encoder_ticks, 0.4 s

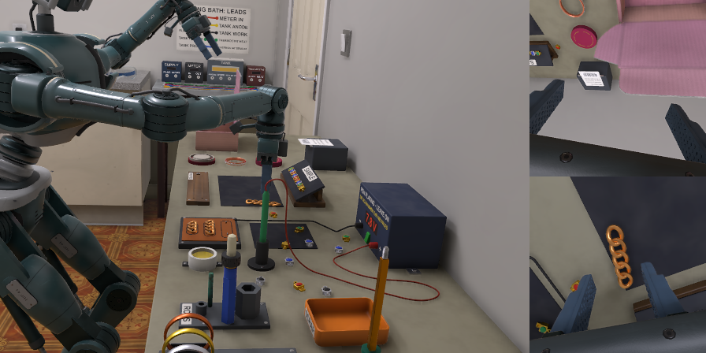R joints 85 14 -83 64 -98 94 -126, 567 -78 54, 0 -2 -100, 9 100 -2, 50. L joints 112 92 -69 110 -82 95 -172, 391 444 318, 59 -10 -80, 21 98 3, 110. Torso joints 321. Base. Camera 509 -1278 454, 4 95 -30, 100 -2 6
3011,2212,1105,2772,935,3113,612,50,3322,3092,1265,3299,1116,3124,94,110,321,0,0,2048

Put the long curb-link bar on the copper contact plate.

2996,2218,1101,2786,926,3093,621,33,3322,3092,1265,3299,1116,3124,94,110,321,0,0,2048
